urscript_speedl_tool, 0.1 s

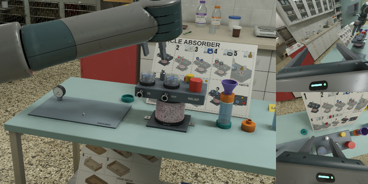R 72 324 1201, 23 93 29, 81 -1 -59, 66. L -517 132 1315, 81 20 55, 53 17 -83, 128. Base. Camera 575, 1 37 93, 100 -3 0

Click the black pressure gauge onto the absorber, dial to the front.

speedl(in_tool([-0.092, -0.206, 0.031, 0.09, -0.01, -0.17]), a=5) # right
rq_move(123) # right
speedl(in_tool([0.000, 0.000, 0.000, 0.00, 0.00, 0.00]), a=5) # left
rq_move(0) # left
set_base([0.000, 0.000, 0.00])
